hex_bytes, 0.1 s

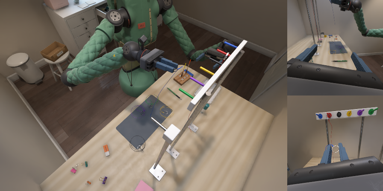R 114 398 395, 80 -11 -59, -59 -17 -78, 23. L 383 612 647, -77 7 -63, -61 21 76, 110. Camera 1590, 0 83 55, 100 0 0

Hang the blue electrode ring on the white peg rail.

90F7D78938198917D4FFF800800800800800800000
